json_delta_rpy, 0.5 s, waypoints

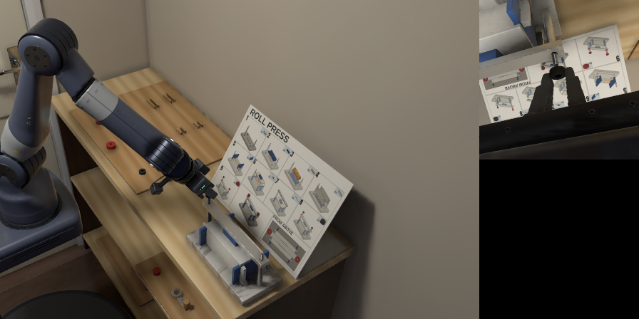R 440 -299 168, 57 0 -82, 1 100 0, 20. Base. Camera -165 -1126 1122, 50 59 -63, 78 -62 4

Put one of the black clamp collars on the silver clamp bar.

{"arm": {"position": {"x": -1.2, "y": 0.5, "z": -8.9}, "grip": 0.00}}
